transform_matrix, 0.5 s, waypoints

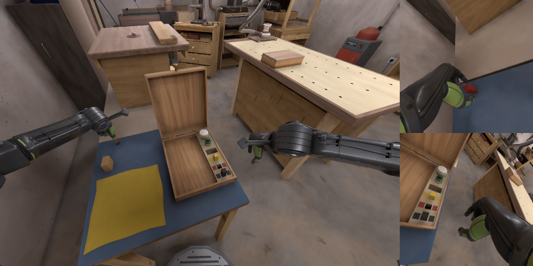R 424 -199 134, -1 -1 -100, 100 0 -1, 20, tips 15 22 124, 15 72 126, 6 43 74, -10 40 66, -22 40 59. L 607 408 47, -1 0 -100, -83 -56 1, 22, tips 15 -21 125, 15 -72 125, 6 -44 75, -10 -40 66, -21 -39 60. Base. Camera 104 -1 578, 70 -1 -71, -2 -100 0
right matrix: -0.004 1.000 -0.014 0.424 1.000 0.004 -0.007 -0.199 -0.006 -0.014 -1.000 0.134; gripper: 0.020; thumb: 0.015 0.022 0.124; index: 0.015 0.072 0.126; middle: 0.006 0.043 0.074; ring: -0.010 0.040 0.066; little: -0.022 0.040 0.059
left matrix: 0.565 -0.825 -0.013 0.607 -0.825 -0.565 0.003 0.408 -0.010 0.009 -1.000 0.047; gripper: 0.022; thumb: 0.015 -0.021 0.125; index: 0.015 -0.072 0.125; middle: 0.006 -0.044 0.075; ring: -0.010 -0.040 0.066; little: -0.021 -0.039 0.060
base: 0.000 0.000 0.000

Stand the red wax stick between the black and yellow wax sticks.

right matrix: -0.004 1.000 -0.013 0.424 1.000 0.004 -0.006 -0.199 -0.006 -0.013 -1.000 0.134; thumb: 0.015 0.023 0.124; index: 0.015 0.071 0.126; middle: 0.006 0.043 0.075
left matrix: 0.564 -0.826 -0.011 0.607 -0.826 -0.564 0.005 0.408 -0.010 0.006 -1.000 0.047; gripper: 0.013; thumb: 0.015 -0.028 0.125; index: 0.015 -0.065 0.126
